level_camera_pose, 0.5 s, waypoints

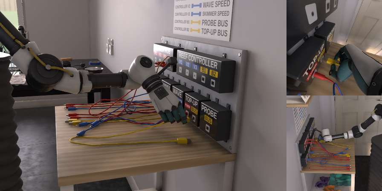R 130 326 884, 46 88 12, 28 -1 -96, 4, tips 18 33 107, 18 59 108, 7 45 63, -10 43 56, -22 41 51. Base. Camera 373, 0 26 97, 100 -1 0
R533581471546588512528499404004t500500500i500500500m500500500r500500500l500500500 B500500500

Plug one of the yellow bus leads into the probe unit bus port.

R535581472547588512528498404000t501511494i503487492l501499501
